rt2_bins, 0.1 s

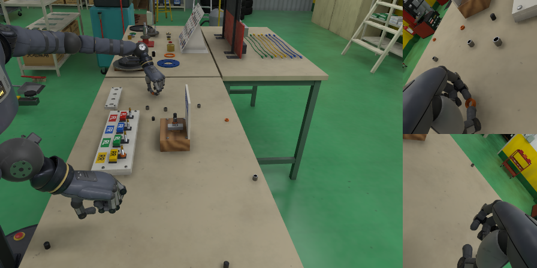R 399 -419 124, 6 1 -100, 96 26 6, 15, tips 17 26 106, 17 68 108, 7 44 74, -10 40 66, -21 39 59. L 601 426 8, 3 -5 -100, -49 87 -6, 5, tips 18 -32 106, 18 -60 108, 6 -44 69, -9 -40 61, -21 -39 56. Base. Camera 475 -925 621, 22 82 -52, 97 -24 3

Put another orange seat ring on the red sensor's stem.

0 128 128 128 128 128 128 217 128 128 128 128 128 128 128 128 128 128 128 128 128 128 128 126 124 139 128 129 124 251 128 128 128 128 128 128 128 128 127 128 128 128 128 128 128 128 128 128
